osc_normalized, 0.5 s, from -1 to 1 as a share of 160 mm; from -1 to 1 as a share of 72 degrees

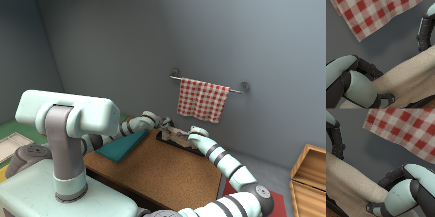R 629 -140 940, 23 34 -91, 97 -1 25, 19, tips 12 22 105, 17 54 105, 4 54 107. L 631 -38 940, 22 -34 -91, -97 1 -24, 19, tips 13 -22 104, 18 -54 106, 3 -54 105. Base. Camera -53 -282 1559, 77 33 -55, 42 -91 4

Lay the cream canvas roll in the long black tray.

[0.321, -0.017, -0.358, 0.001, -0.004, -0.001, 0.90, 0.000, 0.000, 0.000, 0.000, 0.000, 0.000, 0.000, 0.000, 0.000, 0.313, -0.014, -0.357, -0.001, -0.006, 0.001, 0.88, 0.000, 0.000, 0.000, 0.002, 0.007, -0.003, 0.000, 0.000, 0.000, 0.000, 0.000, 0.000]
